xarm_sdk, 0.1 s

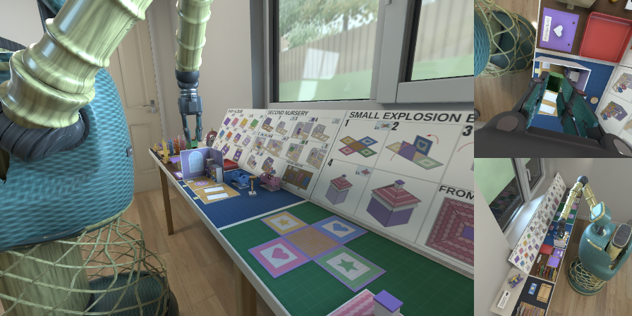R 414 78 182, 0 1 -100, 98 17 1, 26. Camera 414 -787 304, 18 95 -24, 98 -20 -5
arm.set_servo_cartesian([413.7, 77.7, 182.1, 179.7, -0.4, 100.1])
arm.set_gripper_position(194)

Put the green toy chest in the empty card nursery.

arm.set_servo_cartesian([395.0, 53.8, 149.3, 180.0, 0.0, 106.1])
arm.set_gripper_position(158)
